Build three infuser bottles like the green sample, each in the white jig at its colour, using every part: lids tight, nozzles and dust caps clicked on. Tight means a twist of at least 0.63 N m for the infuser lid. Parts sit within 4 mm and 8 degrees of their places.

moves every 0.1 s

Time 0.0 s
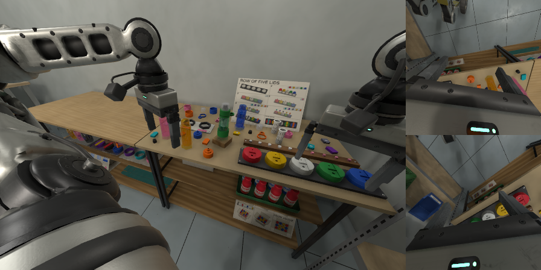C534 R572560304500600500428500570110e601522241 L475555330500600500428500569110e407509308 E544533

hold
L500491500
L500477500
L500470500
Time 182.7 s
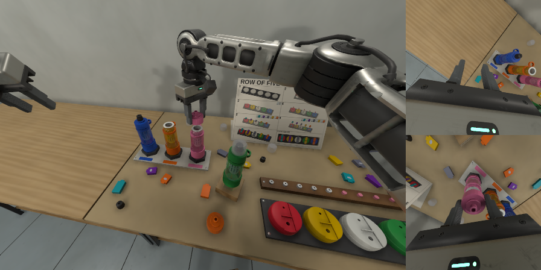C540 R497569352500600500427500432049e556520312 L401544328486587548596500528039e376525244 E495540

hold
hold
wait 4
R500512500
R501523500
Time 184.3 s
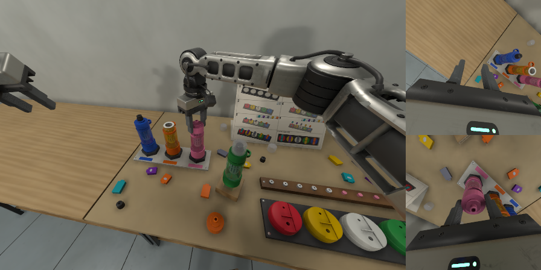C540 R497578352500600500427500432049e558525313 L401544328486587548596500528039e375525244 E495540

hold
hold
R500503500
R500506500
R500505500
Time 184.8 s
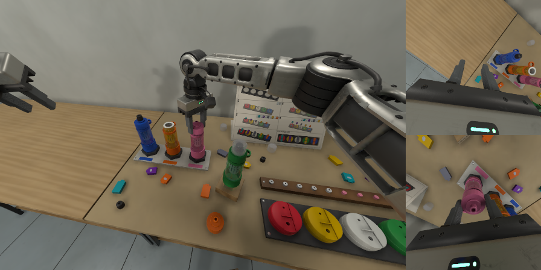C540 R497579352500600500427500432049e558525313 L401544328486586548596500528039e375525244 E495540

R500503500500502500500
R500503500500514500500
R500503500500529500500
R500503500500543500500
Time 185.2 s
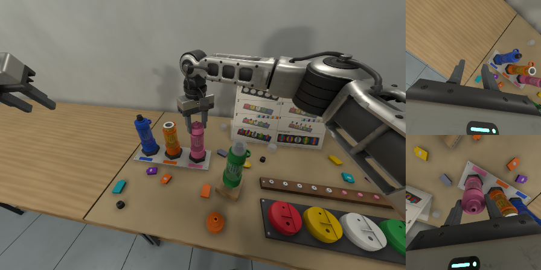C540 R497580352500600500410500456049e558525313 L401544328486586548596500528039e375525244 E495540

R500503500500553500500
R500503500500557500500e500494499
R500503500500558500500
R500503500500558500500
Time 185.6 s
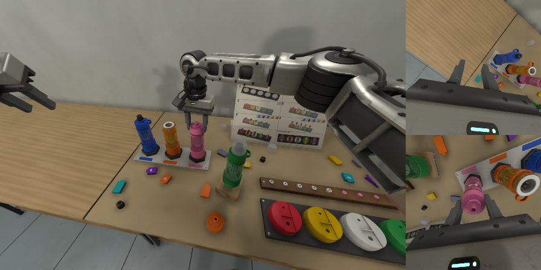C540 R497580352500600500408500538049e558523313 L401544328486586548596500528039e375525244 E495540

R500503501500558500500
R500503501500558500500
R500503500500558500500
R500503500500558500500
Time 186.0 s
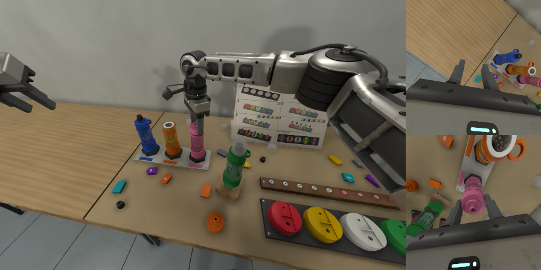C540 R497580352500600500469500595049e558522313 L401544328486587548596500528039e375525244 E495540

R500503500500558500500
R500503500500558500500
R501503500500558500500
R501503500500558500500
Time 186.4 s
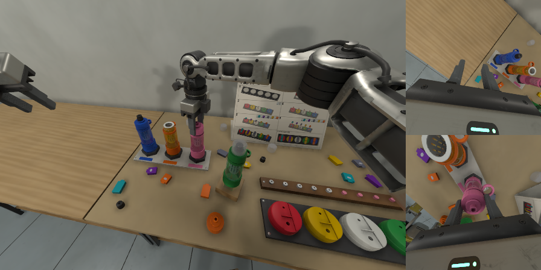C540 R497580352500600500553500585049e557521312 L401544328486586548596500528039e376525244 E495540

R501503500500558500500e498493499
R500503500500558500500
R500503500500558500500
R501503500500558500500
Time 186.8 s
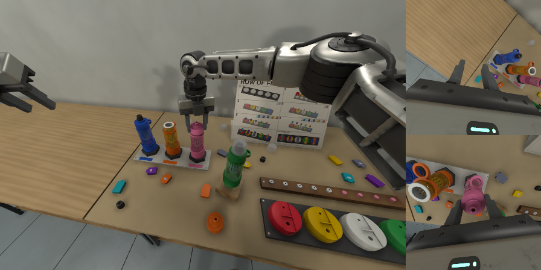C540 R497580352500600500599500515049e557518312 L401544328486587548596500528039e375525244 E495540

R501503500500558500500
R501503500500558500500
R500503500500558500500
R500503500500558500500
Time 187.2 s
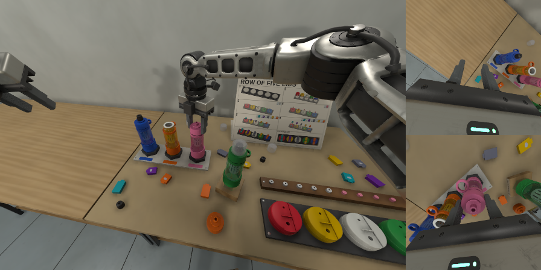C540 R497580352500600500575500434049e556516311 L401544328486586548596500528039e375525244 E495540

R501503500500558500500
R501503500500558500500e496492498
R500503500500556500500
R500503500500548499500
